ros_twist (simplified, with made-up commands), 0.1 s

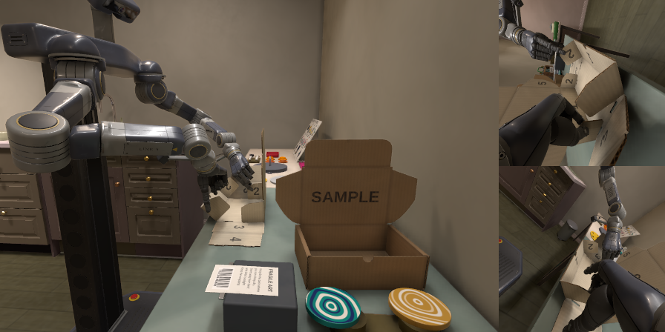R 413 -145 81, 10 11 -99, -4 99 11, 71, tips 15 -12 123, 16 106 124, 6 43 75, -10 40 66, -21 39 60. L 508 94 51, 63 -2 -78, 2 100 -1, 0, tips 15 -42 125, 16 -54 126, 7 -45 63, -10 -43 56, -22 -41 51. Base. Camera 614 -932 357, -11 97 -21, 99 11 -1

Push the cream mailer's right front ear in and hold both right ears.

right_twist: {linear: {x: 0.012, y: 0.001, z: -0.046}, angular: {x: 0.00, y: 0.00, z: 0.00}}
right_gripper: {position: 0.071}
right_thumb: {thumb_x: 0.000, thumb_y: 0.000, thumb_z: 0.000}
right_index: {index_x: 0.000, index_y: 0.000, index_z: 0.000}
right_middle: {middle_x: 0.000, middle_y: 0.000, middle_z: 0.000}
right_ring: {ring_x: 0.000, ring_y: 0.000, ring_z: 0.000}
right_little: {little_x: 0.000, little_y: 0.000, little_z: 0.000}
left_twist: {linear: {x: 0.000, y: 0.000, z: 0.000}, angular: {x: 0.00, y: 0.00, z: 0.00}}
left_gripper: {position: 0.000}
left_thumb: {thumb_x: 0.000, thumb_y: 0.000, thumb_z: 0.000}
left_index: {index_x: 0.000, index_y: 0.000, index_z: 0.000}
left_middle: {middle_x: 0.000, middle_y: 0.000, middle_z: 0.000}
left_ring: {ring_x: 0.000, ring_y: 0.000, ring_z: 0.000}
left_little: {little_x: 0.000, little_y: 0.000, little_z: 0.000}
cmd_vel: {linear: {x: 0.000, y: 0.000}, angular: {z: 0.00}}
